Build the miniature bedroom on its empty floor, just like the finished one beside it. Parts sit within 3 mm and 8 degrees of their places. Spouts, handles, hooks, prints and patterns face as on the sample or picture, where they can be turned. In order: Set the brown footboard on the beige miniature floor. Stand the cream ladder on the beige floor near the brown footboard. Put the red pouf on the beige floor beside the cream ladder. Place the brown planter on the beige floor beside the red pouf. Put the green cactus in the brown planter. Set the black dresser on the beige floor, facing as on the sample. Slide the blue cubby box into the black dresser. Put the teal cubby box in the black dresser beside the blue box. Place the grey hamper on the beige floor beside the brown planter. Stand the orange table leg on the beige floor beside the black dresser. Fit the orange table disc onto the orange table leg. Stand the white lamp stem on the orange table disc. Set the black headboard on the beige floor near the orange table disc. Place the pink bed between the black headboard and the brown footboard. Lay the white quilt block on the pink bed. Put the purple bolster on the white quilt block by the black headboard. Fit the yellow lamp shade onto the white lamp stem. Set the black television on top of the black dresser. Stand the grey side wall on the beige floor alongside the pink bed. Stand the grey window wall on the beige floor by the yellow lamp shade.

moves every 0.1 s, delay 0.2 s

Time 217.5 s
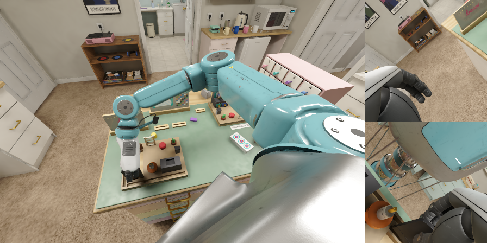C547 R457610295474596494522500403001t516538625i524555625m507554625e524546343 L384583245500600501538500408059t515491625i524416625m507416625e392536149 E458547

R500500500500499500500
R500501500500498500500t502513495
R500502500499498500500
Re498498499
R500501500500499500500
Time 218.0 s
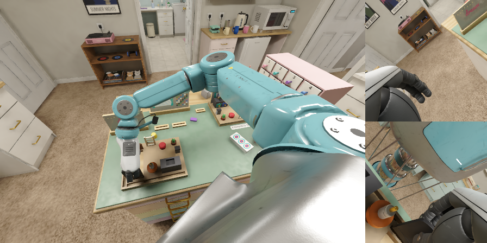C547 R457611295475596492525499403001t516538624i524555625m507554625e524546343 L384583245500600501538500408059t515491625i524416625m507416625e392536149 E458547

R500501500
R501502500
R500502500
R500503500
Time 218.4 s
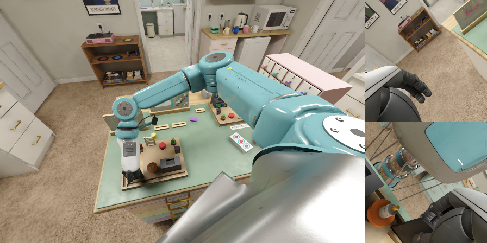C547 R457612295475596493525499403001t516538624i524555625m507554625e524546343 L384584245501600500538500408059t515491625i524416625m507416625e392536149 E458547

R500503500
R500503500
R500503500
R500503500
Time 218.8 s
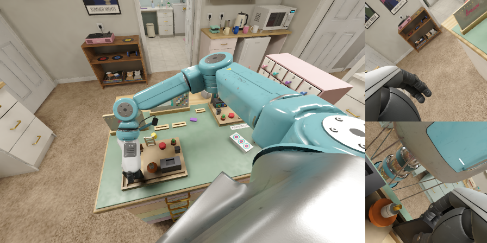C547 R457613295475596492525499403001t516538624i524555625m507554625e523547343 L384584245500600501538500408059t515491625i524416625m507416625e392536149 E458547

hold
hold
R500500501
R500498501
R499496500
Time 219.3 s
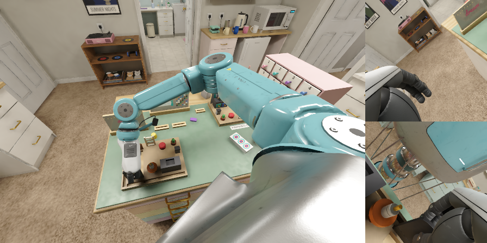C547 R457613295475596493525499403001t516538624i524555625m507554625e523547343 L384584245500600501538500408059t515491625i524416625m507416625e391536149 E458547

R499495499
hold
R500499500
hold
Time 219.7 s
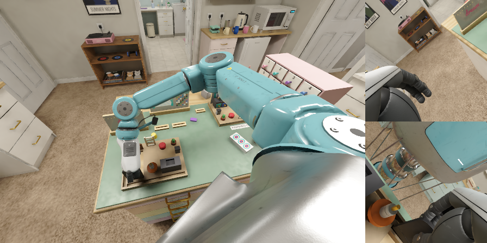C547 R457611295475596493525499403001t516538624i524555625m507554625e523546343 L384584245500600501538500408059t515491625i524416625m507416625e392536149 E458547

hold
R500500500500498499500
R500501500499497499500
R500501500499496499500
R500501500500497499500
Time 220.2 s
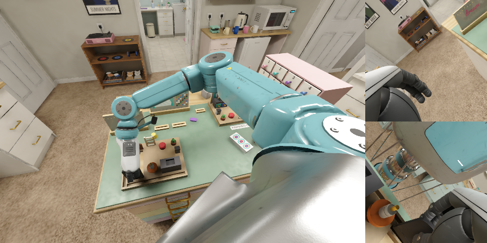C547 R457612295476597491528498404001t516538624i524555625m507554625e523546343 L384584245500600501538500408059t515491625i524416625m507416625e392536149 E458547

R500502499500498499500
hold
R500503500
R501503500
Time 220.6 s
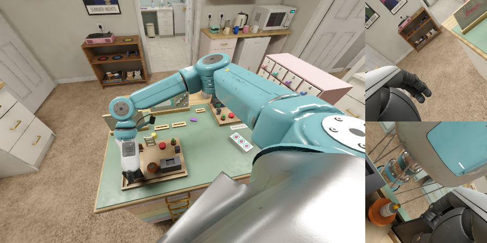C547 R457612295477597490531498405001t516538624i524555625m507554625e521547342 L384584245500600501538500408059t515491625i524416625m507416625e392536149 E458547

R500503500
R500503500
Rt501512496m499492496
hold
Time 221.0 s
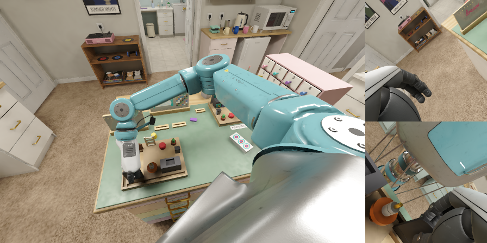C547 R457613295477597490531498405001t516538624i524555625m507554625e521548342 L384584245500600501538500408059t515491625i524416625m507416625e392536149 E458547

R501502501
hold
Rt501515495i498494497m499491495
Rt501517494i498493497m498490495
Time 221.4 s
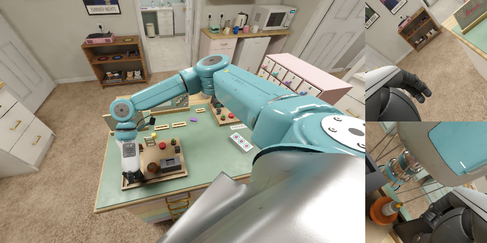C547 R457613295477597490531498405001t516538624i524555625m507553625e521548342 L384584245500600501538500408059t515491625i524416625m507416625e392536149 E458547

R501503500t501518494
R501504500
Rt502518494
hold
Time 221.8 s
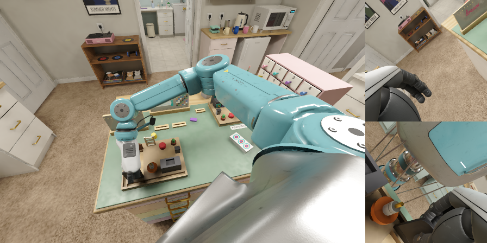C547 R457614295477597490531498405001t515538625i523555625m505553625e521548342 L384584245500600501538500408059t515491625i524416625m507416625e392536149 E458547

R500501500
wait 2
R500504500
R500506500
R500506500
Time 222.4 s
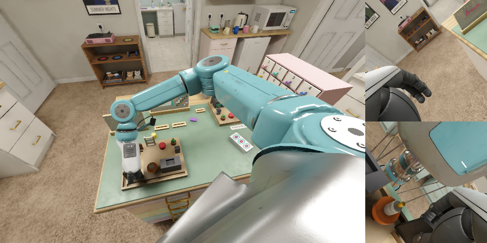C547 R457615295477597490531498405001t515538625i523555625m505553625e521548342 L384584245500600501538500408059t515491625i524416625m507416625e392536149 E458547

R500505500
R500503500
R500500500
hold
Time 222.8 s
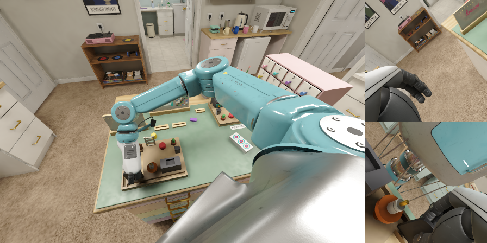C547 R457616295477597490531498405001t516539625i523555625m505553625e521549342 L384584245500600501538500408059t515491625i524416625m507416625e392536149 E458547

hold
Rt501513495i499494498m500492496
Rt500504499i500498500m500497499
Rt500499500i500501500m500501500
R500501500t500499500i500501500
R500501500t500499500i500502500m500502500
Rt500498500i500503500m500502500
Rt500494500i500506500m500507500
Rt500489499i500512500m500512500
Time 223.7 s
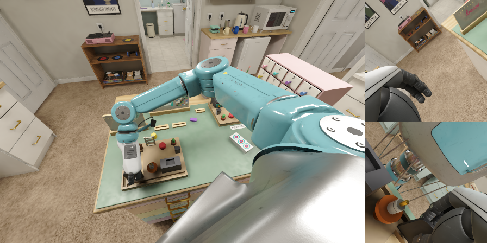C547 R457616295477597490531498405005t515536625i524557625m505555625e521549342 L384584245500600501538500408059t515491625i524416625m507416625e392536149 E458547

Rt500485499i500516500m501516500
Rt500483499i500518500m501518500
Rt500482500i500519500m501518500
Rt500486500m500514500
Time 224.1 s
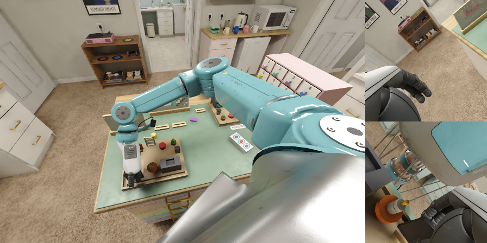C547 R457616295477597490531498405036t515521624i524574625m506572625e521549342 L384584245500600501538500408059t515491625i524416625m507416625e392536149 E458547

Ri500507500m500509500
hold
hold
hold
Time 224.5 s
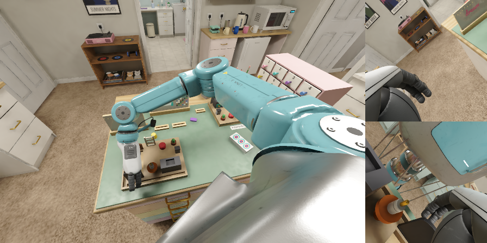C547 R457616295477597490531498405062t515508624i524586625m506586625e521549342 L384584245500600501538500408059t515491625i524416625m507416625e392536149 E458547

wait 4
R500498500
R500493500
R500487500e500490502
R500480500e501486502
